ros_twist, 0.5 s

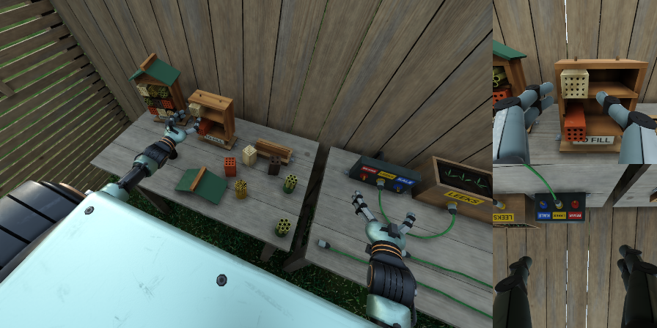R 477 -265 241, 96 -8 -27, 6 100 -7, 126, tips 0 -75 146, 12 74 147, -12 74 147. L 595 505 222, 100 1 -1, 1 -100 -6, 64, tips 0 41 145, 12 -40 147, -12 -40 146. Base. Camera 116 30 784, 52 22 -83, 40 -92 0

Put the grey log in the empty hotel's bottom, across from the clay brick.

right_twist: {linear: {x: 0.000, y: 0.000, z: 0.000}, angular: {x: 0.00, y: 0.00, z: 0.00}}
right_gripper: {position: 0.126}
right_thumb: {thumb_x: 0.000, thumb_y: 0.000, thumb_z: 0.000}
right_index: {index_x: 0.000, index_y: 0.000, index_z: 0.000}
right_middle: {middle_x: 0.000, middle_y: 0.000, middle_z: 0.000}
left_twist: {linear: {x: 0.002, y: 0.045, z: -0.045}, angular: {x: 1.26, y: 0.59, z: -0.02}}
left_gripper: {position: 0.065}
left_thumb: {thumb_x: 0.000, thumb_y: 0.000, thumb_z: 0.000}
left_index: {index_x: 0.000, index_y: 0.000, index_z: 0.000}
left_middle: {middle_x: 0.000, middle_y: 0.000, middle_z: 0.000}
cmd_vel: {linear: {x: 0.000, y: 0.000}, angular: {z: 0.000}}
